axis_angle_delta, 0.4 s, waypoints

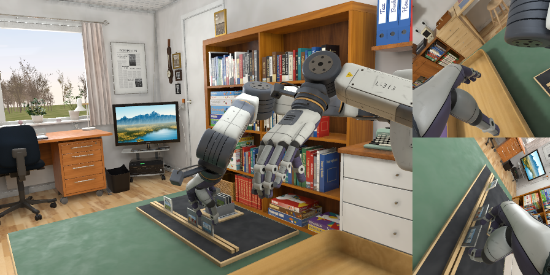R 597 -349 67, -26 0 -97, -1 -100 0, 35, tips 15 12 125, 15 80 125, 6 44 74, -10 40 66, -22 39 60. L 595 -100 207, 0 0 -100, -100 0 0, 96, tips 15 12 123, 21 -106 124, 4 -106 125, -13 -107 122, -28 -104 102. Camera 1044 306 382, -57 -81 -14, -82 58 -4

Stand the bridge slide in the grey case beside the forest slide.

right position: 0.0 0.0 -0.6; rotation: -0.42 -0.73 0.54 0.1; gripper: 3.5; thumb: 0.0 0.0 0.0; index: 0.0 0.0 0.0; middle: 0.0 0.0 0.0; ring: 0.0 0.0 0.0; little: 0.0 0.0 0.0
left position: 0.0 0.0 0.0
